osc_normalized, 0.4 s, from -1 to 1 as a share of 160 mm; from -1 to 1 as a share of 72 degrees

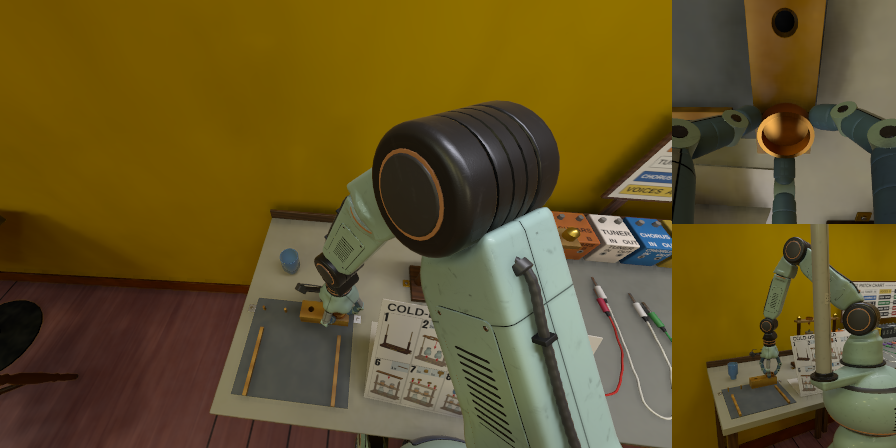R 316 238 798, 0 0 -100, 87 -50 0, 41, tips 0 -28 146, 26 15 146, -24 14 147. Base. Head 6 52. Camera 47 218 1516, 61 6 -79, 10 -99 0

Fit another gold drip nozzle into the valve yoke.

[0.000, 0.000, 0.027, 0.000, 0.000, 0.000, 0.71, 0.000, 0.141, -0.073, -0.159, -0.096, -0.108, 0.161, -0.094, -0.110, 0.000, 0.000, 0.000, 0.000, 0.000]
